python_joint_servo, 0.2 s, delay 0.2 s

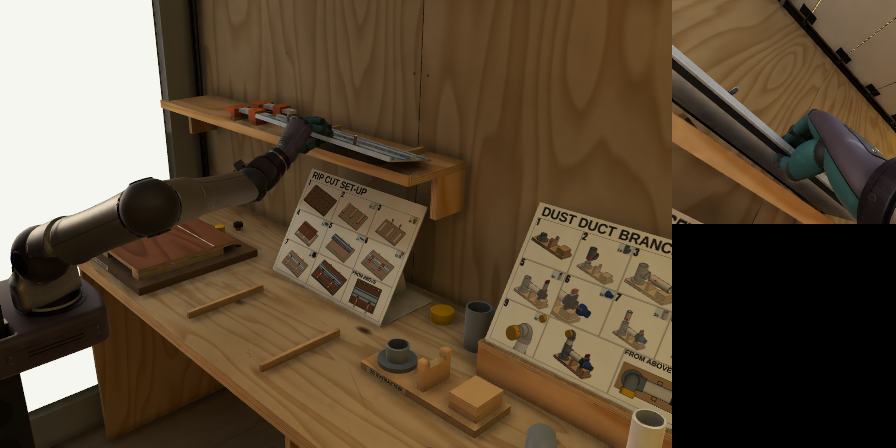R joints 72 64 84 103 -32 -44 -42, 692 -123 419, 98 -2 -20, 20 8 98, 2, tips 16 36 123, 18 53 125, 4 52 125, -12 55 120, -27 50 109. Torso joints 648. Base. Camera -309 -1304 811, 61 70 -37, 75 -66 -1
arm.servo_j([1.253, 1.111, 1.461, 1.790, -0.564, -0.765, -0.725])
arm.gripper.move(0.002)
arm.move_thumb(0.016, 0.036, 0.123)
arm.move_index(0.018, 0.053, 0.125)
arm.move_middle(0.004, 0.052, 0.125)
arm.move_ring(-0.012, 0.055, 0.120)
arm.move_little(-0.027, 0.050, 0.109)
torso.move(0.648)
base.move(0.000, 0.000, 0.000)

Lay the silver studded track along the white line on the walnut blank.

arm.servo_j([1.368, 1.138, 1.527, 1.908, -0.666, -0.827, -0.715])
arm.gripper.move(0.000)
arm.move_thumb(0.019, 0.064, 0.110)
arm.move_index(0.020, 0.034, 0.116)
arm.move_middle(0.004, 0.045, 0.120)
arm.move_ring(-0.012, 0.054, 0.120)
arm.move_little(-0.027, 0.049, 0.108)
